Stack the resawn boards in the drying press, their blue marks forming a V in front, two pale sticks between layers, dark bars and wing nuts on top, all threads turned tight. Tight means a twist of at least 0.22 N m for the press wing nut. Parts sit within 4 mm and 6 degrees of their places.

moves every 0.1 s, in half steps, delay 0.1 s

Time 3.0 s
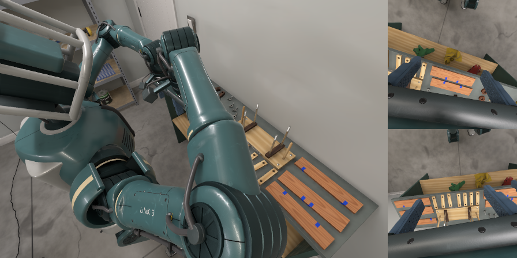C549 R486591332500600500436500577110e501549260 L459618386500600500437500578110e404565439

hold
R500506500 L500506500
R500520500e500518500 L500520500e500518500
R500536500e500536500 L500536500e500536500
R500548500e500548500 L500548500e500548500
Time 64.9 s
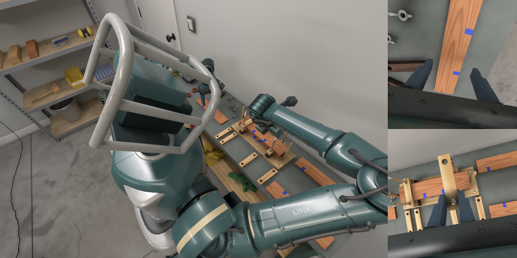C549 R561636356543587526555499416021e566573276 L501669442500600499416500446070e425608442

R520518502e502504500
hold
hold
hold
R500504500
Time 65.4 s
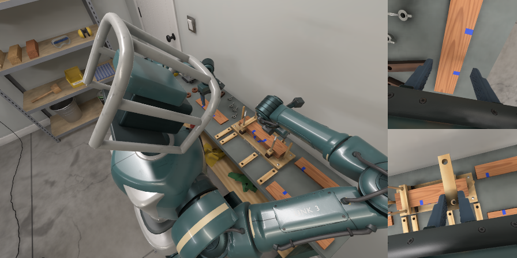C549 R565639357543586527555499416021e567574274 L501669442500600499416500446070e425608442

R500508500
R498514500
R498516500
hold
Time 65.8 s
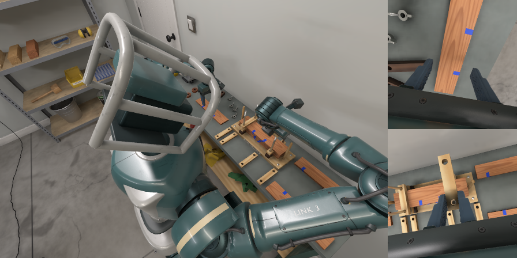C549 R565641357543586526555498416021e567575275 L501669442500600499416500446070e425608442

R500504500
hold
hold
R500518500
R500538500
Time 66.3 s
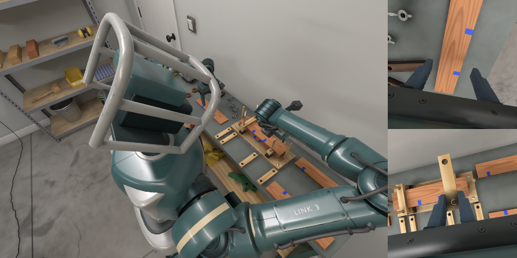C549 R565642357543586526555498416021e567576275 L501669442500600499416500446070e425608442

R500552498
R500558498
R500562498
R500562500498500500500e506526520
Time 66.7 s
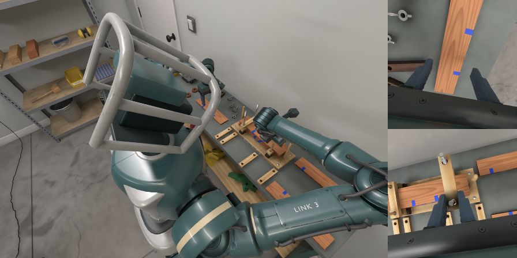C549 R565652357543586526555498416021e569581277 L501669442500600499416500446070e425608442

R500554500
R500546500
R500536500
R500522500
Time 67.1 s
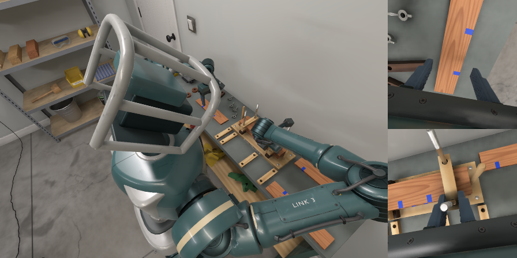C549 R565664356543587526555497416021e571586281 L501669442500600499416500446070e425609442

R500510500
hold
hold
R500500500500500500513 L500518500
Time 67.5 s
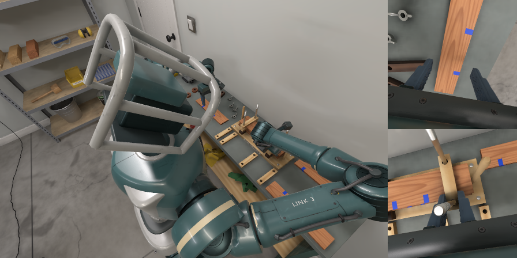C549 R565667356543587526555498416021e571588282 L501669442500600499416500446070e425609442

R500496498 L500536500
R496480496 L500548500
R489456491 L500550500
R481430486e488456479 L500544498
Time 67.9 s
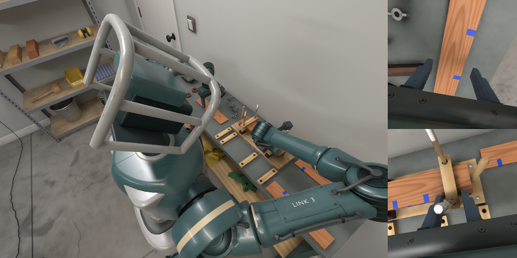C549 R564665356543587526555498416034e571587281 L501675442500600499416500446070e425610443

R478412480e485446469 L500536500
R479404470498498500500e484446453 L500524500
R486410455496496504500e486458435 L500516500502500500460
R502432434495492509500e491480406 L500508500502500500460
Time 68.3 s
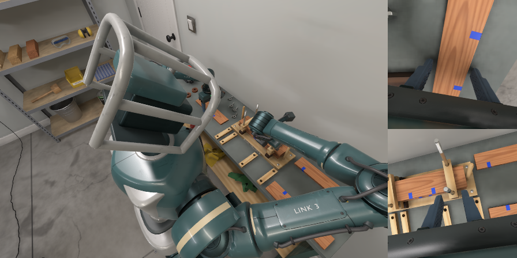C549 R560648352543587526555498417034e568577274 L501683442500600499416500446070e426612443

R520456416493488511500e495506384 L500502500500500500460
R531476405491486511500e492526374 L500500500500500500460
R537484400489486511500e484536375 L500500500500500500490
R537488400489486513500e477542382 L500500500500500500490
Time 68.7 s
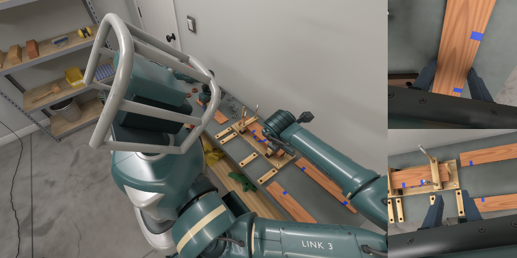C549 R562637336534590525562498421034e566577252 L501684442500600500416500446055e426613443

R537488400489484513500 L500500500500500500490
R535488402489484511500
R534488408489486509500 L500496500
R527490427491490507500 L500480500
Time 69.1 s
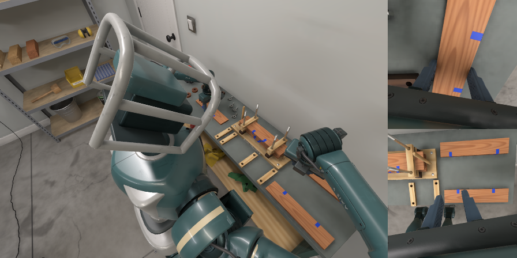C549 R569635314523595522570500429034e559587228 L501684442500600500416500446055e426613443

R519492448493492507500 L500460500
R511496471 L500442500
L500432500
L500438500
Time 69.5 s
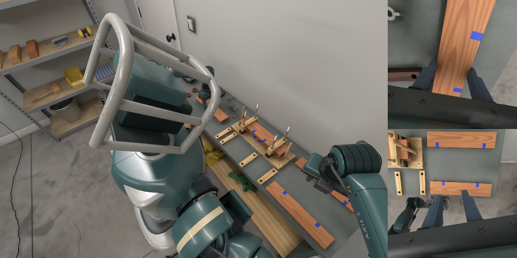C549 R573633302516597519575500433034e555594219 L500677442501600500416501446055e425611443

L500452500
L500474500
hold
hold
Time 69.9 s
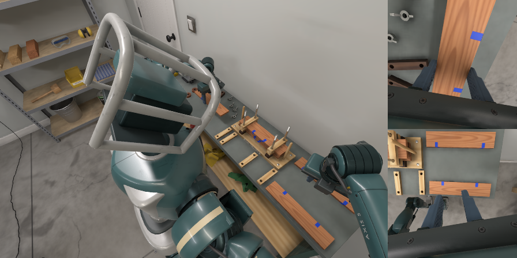C549 R573633302517597519575500433034e555594219 L500666442500600500416500446055e424609442

hold
L502476498
L502450496
L505424489
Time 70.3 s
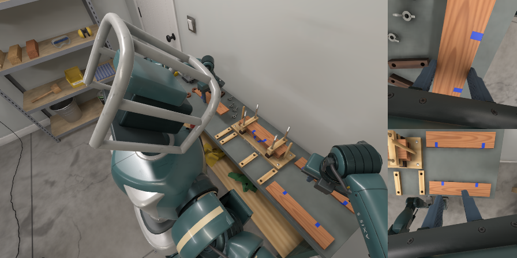C549 R573633303517597519574500433034e555594220 L501663442500600500416500446055e425608442

L510410481
L521408462e526466502
L529418443
L541440424
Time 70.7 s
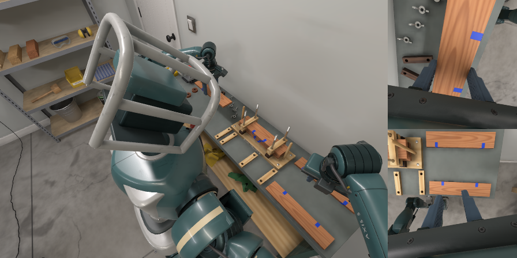C549 R573633303517597519574500433034e555593220 L503645436500600500416501446055e427603443

L550462411
L558478408
L564484414e583476490
L571490417e591476483
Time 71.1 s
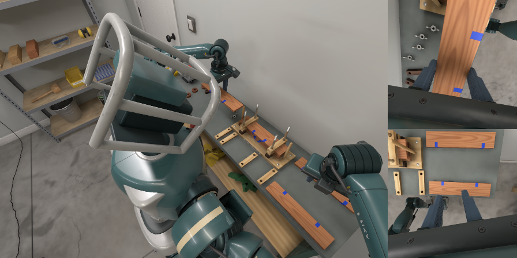C549 R573633302517597519574500433034e555593220 L514638417500600500416500447055e441598442

L577492420e594480477
L579498424e596486471
L584500428e595488463
L586504432e592492457
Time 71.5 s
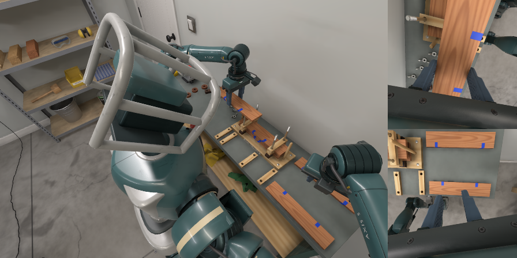C549 R573633302517597519574500433034e555593220 L529636400500600500416500446055e461593437

L588506433e592494449
L587510440
R500500500 L583510446
L568508457
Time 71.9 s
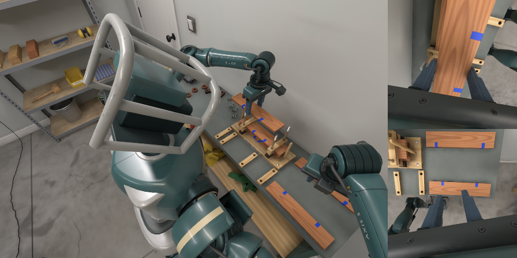C549 R573633302517597519574500433034e555594220 L547638386499600500416499446055e481592426

L551506469
L527504485
hold
hold
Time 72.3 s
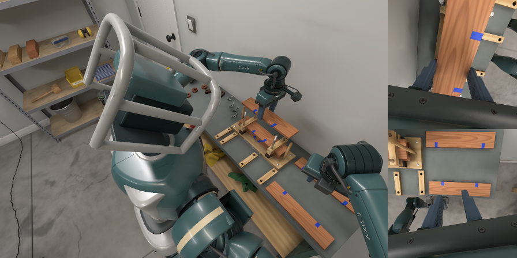C549 R573633302517597519574500433034e555594220 L556639380500600500416500446055e491593417

hold
L500508502
L500518502
L498532502
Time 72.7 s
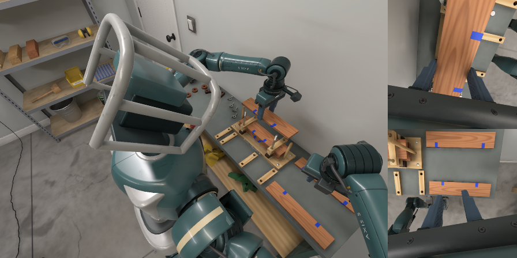C549 R573633302517597519574500433034e555594220 L556641381500600500416500446055e491593418

L498544502
L500562500
L500574500
L500576500
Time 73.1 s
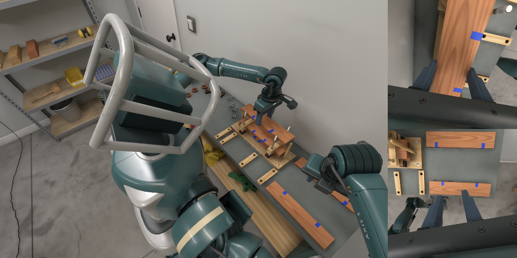C549 R573633302517597519574500433034e555594220 L556651381500600500416500447055e491598419

L500568500
L500548498
L500530498
L500512500
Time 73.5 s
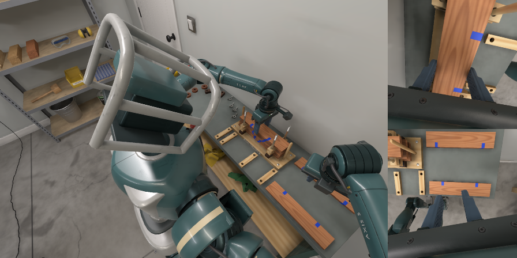C549 R573633302517597519574500433034e555594220 L556664381500600500416500446055e491605420

L500504500
hold
hold
R490500519496504502500 L500502500498500500513
R476504538493510507500e522458546 L500498500
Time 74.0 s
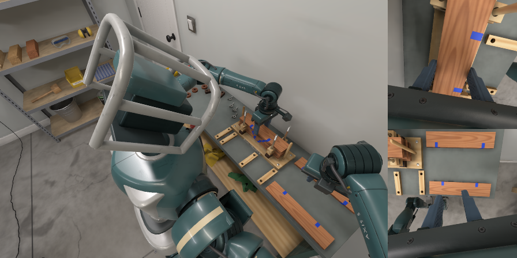C549 R573633303517597518574500433034e555594220 L556665381500600500416500446056e491606420

R463522558489514511500 L500476502
R458542566487518513500 L500450502
R458564564489518513500 L500422500500498500500
R461578560491516511500 L496406502500494500500
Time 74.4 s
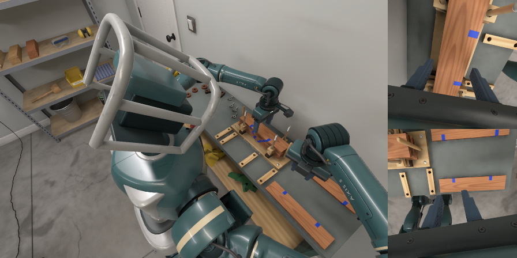C549 R566639315511599509566499425034e562585233 L556658381500600499416500446068e491603420

R465588554491514511500 L486394503500484500500
R468590549493512511500e528512584 L471398509500470500464
R472592543495510509500e523518576 L447424515500444500500e456452524
R475586536495508507500 L426458521500422502500e439464538
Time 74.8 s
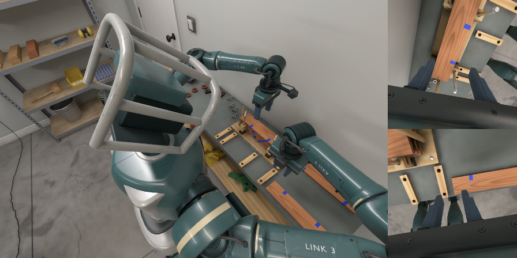C549 R559657326504600502559499419034e569585252 L552637382501600499426500433058e488593420

R481572528497506506500 L414498526500408502500
R486552519498506504500 L412530526500404500500
R493528511 L416560524500408500500
L424576521500418502500
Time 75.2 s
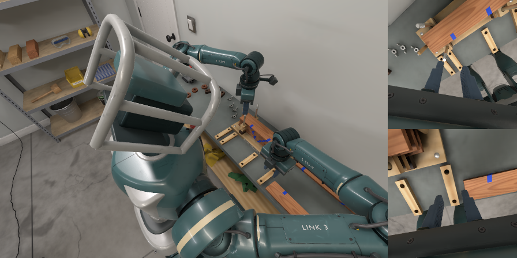C549 R555671331500600499555499416034e572590264 L534638388501600500482500402032e474589430

L431586519498426502500
L437590516500432500500
L445594515500442500500
L455590512500452502500e467532515
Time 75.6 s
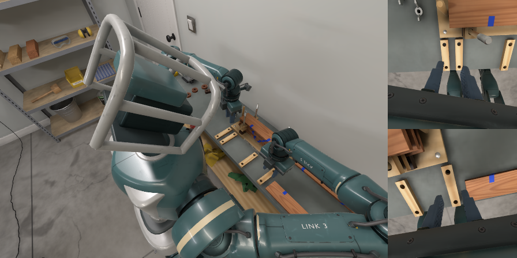C549 R555672332500600499555499416034e573591265 L520656392501600500534499406032e461596438

L471574509500466502500
L484556503500480500500
L494530501
hold
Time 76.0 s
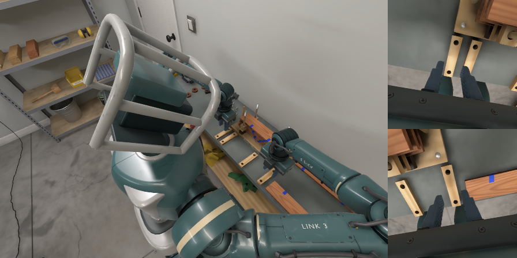C549 R555671332500600499555499416034e573591265 L515671394500600499553499415032e456602440

L500500500
hold
R500504500
R500522500
R500542500
R500552500
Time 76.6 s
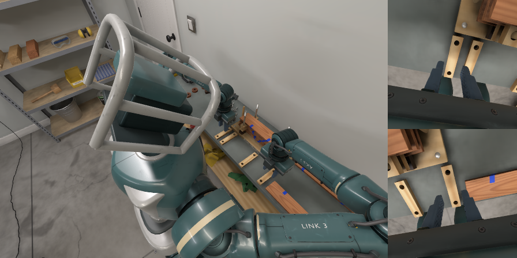C549 R555673331500600499555499416034e573592265 L514671394500600499553499415032e456603440

R500548500
R500536500
R500522500
R500510500
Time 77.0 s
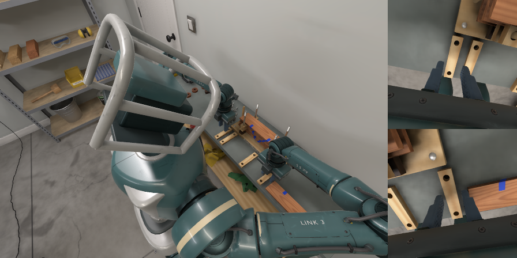C549 R555683331500600499555499416034e574597267 L515671394500600499553499415032e456603440

R500504500
hold
R500500500500498500466
hold
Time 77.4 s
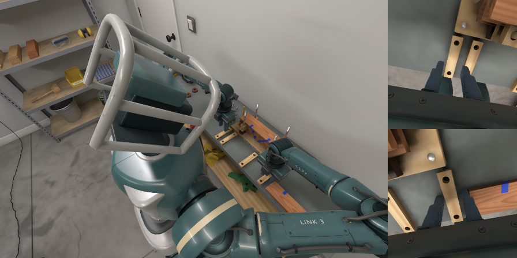C549 R555684331500600499555499416034e574597268 L515671394500600499553499415032e456603440

R500500500500500500500
hold
hold
hold
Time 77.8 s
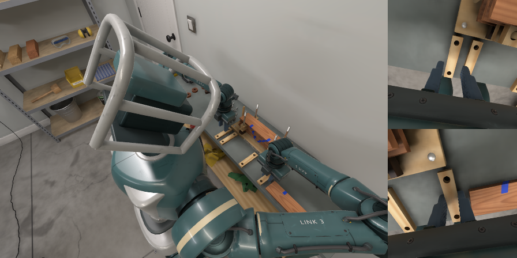C549 R555684331500600499555499417021e574597268 L515671394500600499553499415032e456603440

R500496500
R500480500
R500460500e495474492
R500442500
R500432500
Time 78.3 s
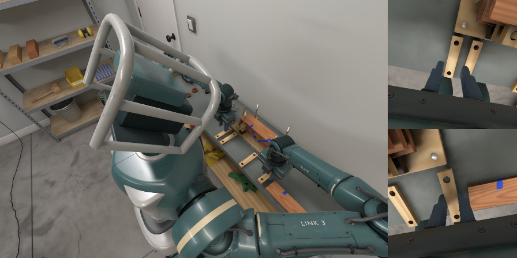C549 R555679331500600499555499417021e574595267 L515671394500600499553499415032e456603440

R500438500
R500454500
R500476500
hold
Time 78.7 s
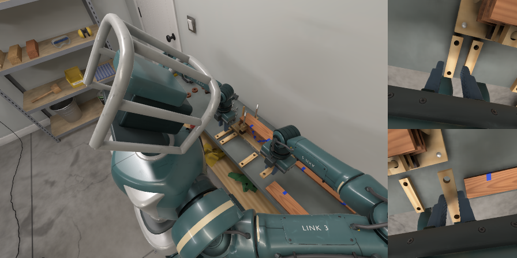C549 R555667331500600499555499417021e572589264 L515671394500600499553499415032e456603440

hold
R500500500
R500496500
R500476500
R500450502
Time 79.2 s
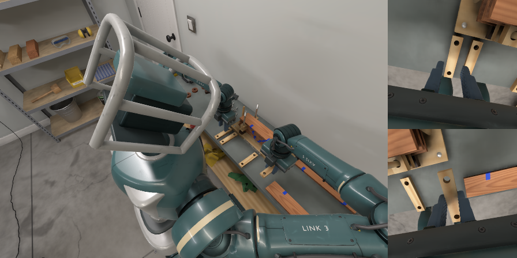C549 R555666331500600499555499417021e572589263 L515671394500600499553499415032e456603440

R500420504
R499404508e483454492
R497404528
R499418554
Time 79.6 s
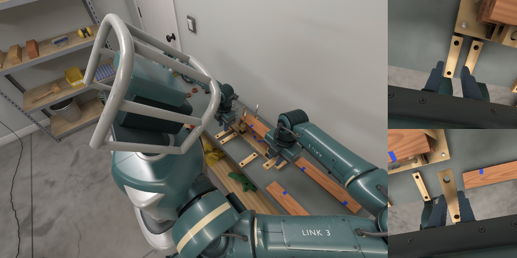C549 R555649333500600499555499416021e570582261 L515671394500600499553500415032e456603440

R519442577
R545464590
R559478593
R562488585
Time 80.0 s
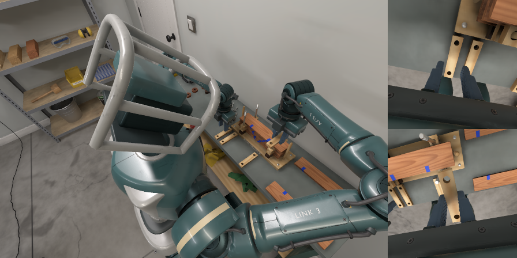C549 R562638349500600498555499416021e568577274 L515671394500600500553500415032e456603440

R548508560
R529526535
R515524515
hold
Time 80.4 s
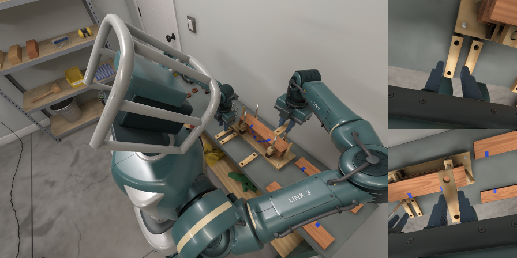C549 R570640360500600498555499416021e567580286 L515671394500600500553500415032e456603440

hold
hold
R500506500
R500512500500500502500
R500516500
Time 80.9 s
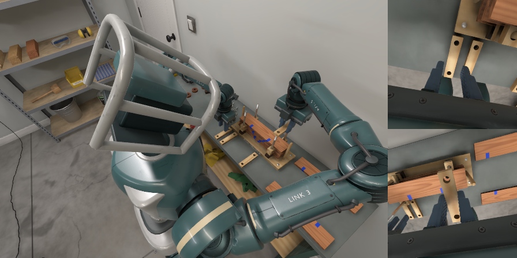C549 R571640360501600499555499416021e567581287 L515671394500600499553499415032e456603440

R500516500
R500510500
R500504500
hold
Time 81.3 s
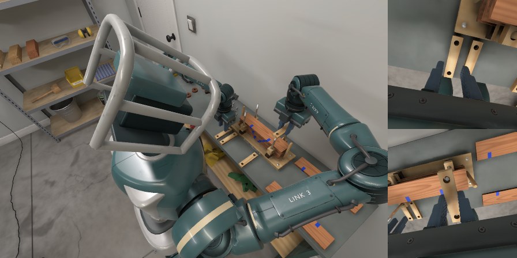C549 R571643360500600499555499416021e568582287 L515671394500600499553499415032e456603440

hold
R500520500e500500502
R500540500
R498556500
R500560500
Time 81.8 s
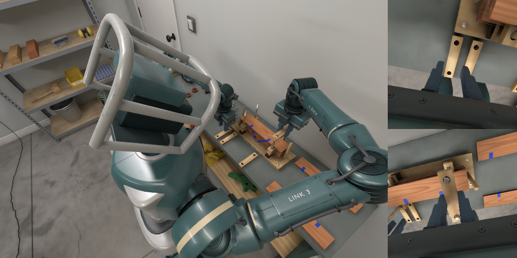C549 R571647360500600499555499416021e568583287 L515671394500600499553499415032e456603440

R500560500
R500552500
R498538500
R500524500498500498500
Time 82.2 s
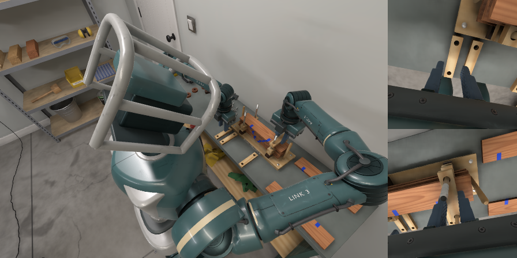C549 R571660360500600499555499417021e570589288 L515671394500600499553499415032e456603440

R500512500
R500504500500500500500
hold
hold
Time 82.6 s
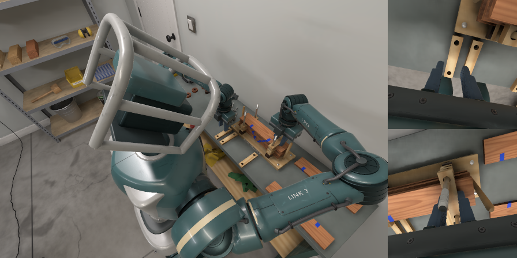C549 R571663360501600498555498416021e570590289 L514671394500600499553499415032e456603440

R500502498498500500513 L502522500
R500498498 L502544500
R500478500 L500554500500498500500
R500450502 L500546500
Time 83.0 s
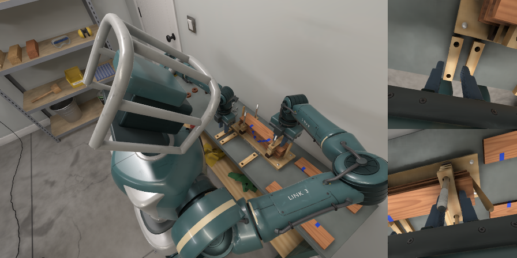C549 R571663360500600498555498416030e570590289 L515676394500600499553500415032e457605440

R502420498 L500536500
R505406491500508500534 L500522500500500500468
R519424466502534500500 L500512500
R534456437502562500500
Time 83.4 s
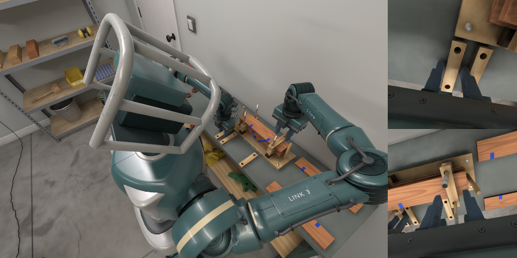C549 R571648359500600498553498415042e569584287 L515684393500600499554499416029e458609440

R538492410500580500500e504478413
R533514398500588500500e503488403
R520526394500588500500
R510530393500584500500
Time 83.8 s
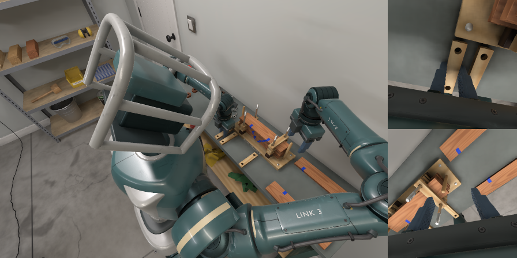C549 R577644342500600499503499400068e569579270 L515684393500600499554499416021e458609440

R498532392498578500500
R490534392498572500500 L500496500
R482536393498568500500 L500480500
R476540398500562500500e476546400 L500460500
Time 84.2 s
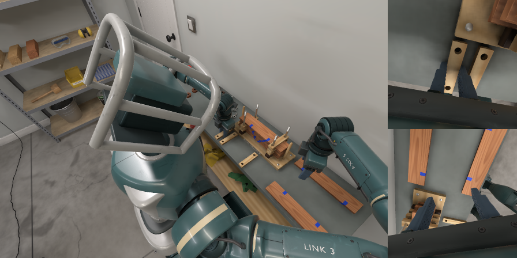C549 R577651320500600500448500414068e567582248 L515684393500600499554499416021e458609440

R476554414500552500500e478556414 L500442502
R479568430498542500500e481562431 L500434500
R488566457498526500500e490550463 L500440500
R494554480 L500452500
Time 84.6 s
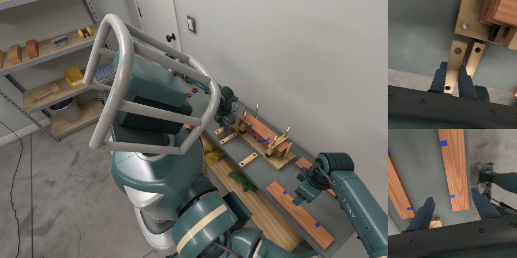C549 R571662302500600500420500441068e562593229 L515673394500600499554499416021e456604440

R498532496500502500500 L500474500
L500492500
hold
hold
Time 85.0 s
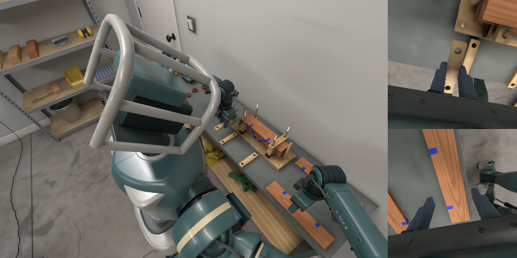C549 R570670299500600500417500445068e561597227 L515666394500600499554499416021e455602440

hold
R502500500 L500476500
L502450500e496472498
L502420500e495456494
L508404497
